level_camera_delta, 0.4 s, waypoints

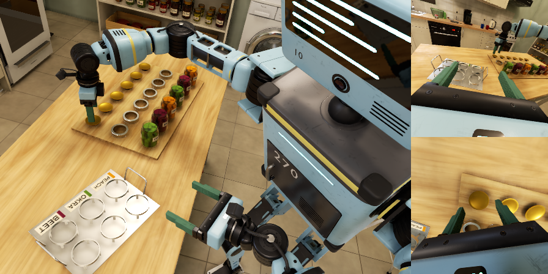R -283 718 791, 0 100 0, -15 0 99, 69. L 46 582 376, -83 17 53, 53 0 85, 92. Base. Camera 786, 11 70 71, 99 -16 0

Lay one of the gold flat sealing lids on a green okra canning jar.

R498531498501500499500 L500500500
